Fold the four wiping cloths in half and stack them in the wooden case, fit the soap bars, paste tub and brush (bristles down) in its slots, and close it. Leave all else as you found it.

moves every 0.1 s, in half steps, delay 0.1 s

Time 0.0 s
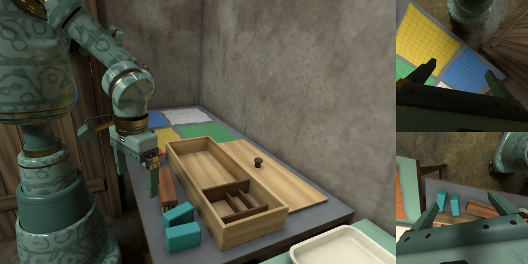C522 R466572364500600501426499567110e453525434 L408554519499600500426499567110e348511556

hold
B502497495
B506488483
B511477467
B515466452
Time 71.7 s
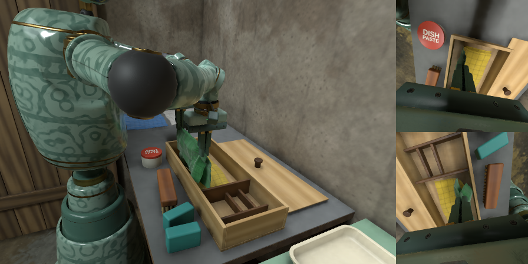C522 R505573403500600500408500460003e480509335 L484574450501600500592499539003e462522519

R492510498 L492510498
hold
hold
L500500500
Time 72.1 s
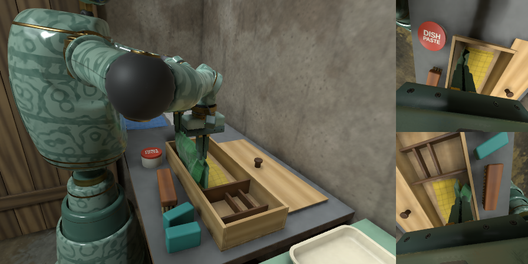C522 R503575403500600500408500460003e479510334 L482576450501600500592499539003e462525519

hold
hold
hold
hold
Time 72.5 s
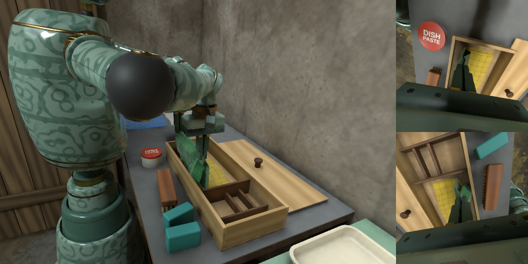C522 R503575403500600500408500460003e479510334 L483576450501600500592499539003e462525519

hold
hold
hold
hold
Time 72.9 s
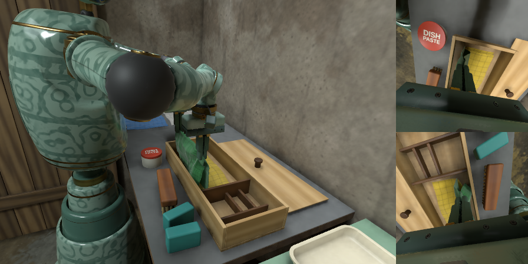C522 R503575403500600500408500460003e479510334 L483576450501600500592499539003e462525519

R502504501 L502502501
R505508503 L505506503
R509510505 L509510505
R511510504 L510512506
R511510504 L513512505
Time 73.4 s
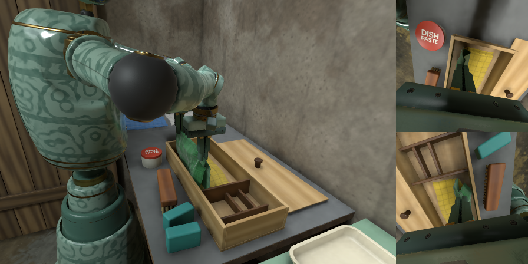C522 R505577403500600500408500460003e480510335 L484577450500600500592500539003e462526519

R513512505 L515512506
R513514505 L515512506
R515516506 L514514508
R517514507 L517516507
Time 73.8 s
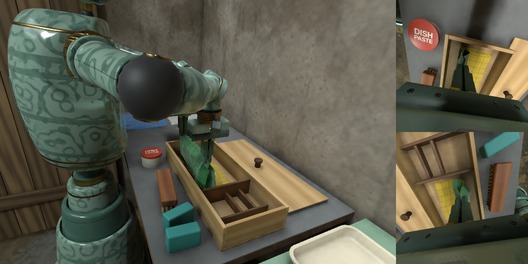C522 R507579404500600500408500460003e483511337 L487580452500600500592500539003e461528519

R518516508 L517516507
R518516508 L518516508
R518518508 L518516508
R518518508 L518518508500498500500
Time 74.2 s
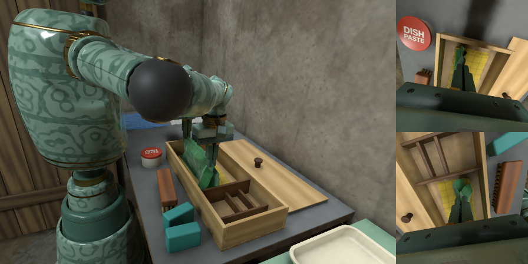C522 R511583406500600500408500460003e486512339 L490584453500600500592500539003e461531519

R517518507e514500513 L518518508
R517518507 L518518508
R518518508 L518518508
R518520508 L518520508
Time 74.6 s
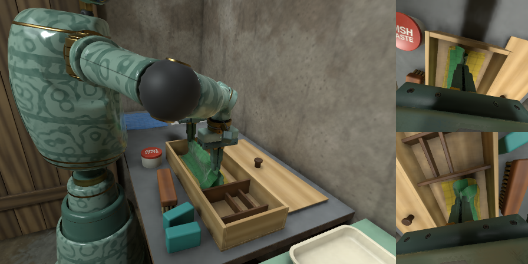C522 R515587408500600500408500460003e489513342 L494588455500600500592500540003e460533518

R518520508 L518520508
R517520507 L517520507
R515518506 L515520506
R516518505 L517518507
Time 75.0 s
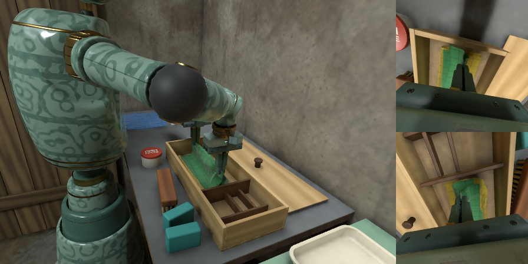C522 R519592410500600500408500460003e491515345 L498592457500600500592500540003e459536517

R515518506 L517518507
R515518506 L515518506
R513518505 L513518505
R510516506 L513516505
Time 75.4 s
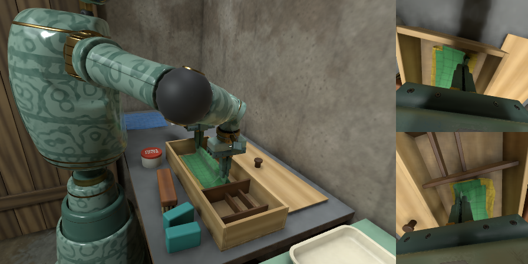C522 R522596411500600500408500460003e494516348 L501597458500600501592500540003e458538516

R511516504 L511516504
R511514504 L510514503
R509512505 L510512503
R507510504 L507510504
